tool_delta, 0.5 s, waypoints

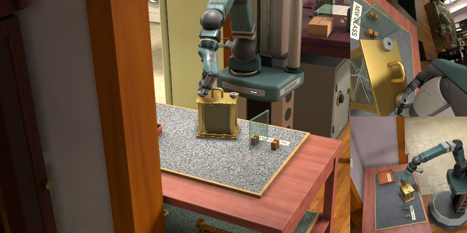R 50 733 1718, -38 92 2, 18 10 -98, 11, tips 15 28 125, 16 64 125, 6 44 63. Base. Camera 897, -2 43 90, 100 5 0

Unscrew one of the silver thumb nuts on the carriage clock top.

R497500501511563587505t501495500i500503501m500499504 B500500500
